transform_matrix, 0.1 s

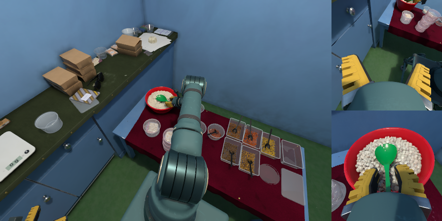R 373 -732 110, 84 -15 -52, -17 -99 2, 35. L 441 99 247, 17 -79 -59, -97 -23 2, 87. Camera 46 -67 917, 30 -55 -78, -88 -47 0
right matrix: 0.515 -0.167 0.840 0.373 -0.074 -0.986 -0.151 -0.732 0.854 0.015 -0.521 0.110; gripper: 0.035
left matrix: 0.148 -0.974 0.171 0.441 -0.571 -0.226 -0.789 0.099 0.807 0.019 -0.590 0.247; gripper: 0.087

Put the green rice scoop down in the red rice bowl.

right matrix: 0.516 -0.167 0.840 0.368 -0.074 -0.986 -0.150 -0.731 0.853 0.015 -0.521 0.117; gripper: 0.034
